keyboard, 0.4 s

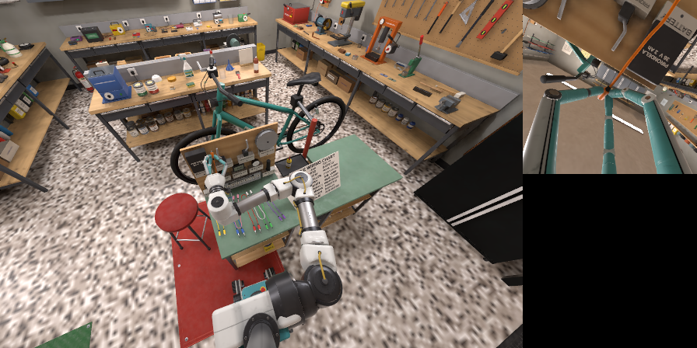R -247 628 562, -30 11 95, -95 0 -31, 5, tips 0 -19 198, 3 1 201, -4 0 200. Base. Camera 1167, 0 80 59, 100 1 0

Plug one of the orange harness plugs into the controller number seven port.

> d99 f4 w55 k10 l4 z14
